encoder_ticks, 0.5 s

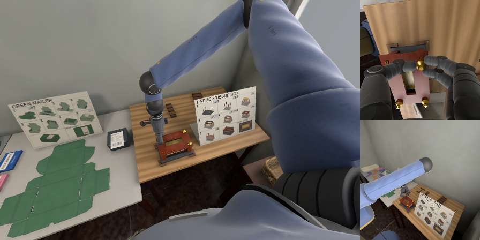R joints 107 25 -123 124 -59 -1 -166, 588 -68 941, 0 2 -100, 99 -16 0, 14, tips 0 -20 158, 15 18 160, -15 16 159. Torso joints 774. Base. Head -19 48. Camera 131 -31 1588, 63 -22 -75, -33 -94 0
3265,2332,648,3458,1372,2032,155,14,0,-20,158,15,18,160,-15,16,159,774,0,0,2048,1828,2593

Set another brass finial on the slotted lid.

3254,2329,641,3451,1391,2017,150,0,0,-16,156,15,13,157,-15,14,159,774,0,0,2048,1828,2593
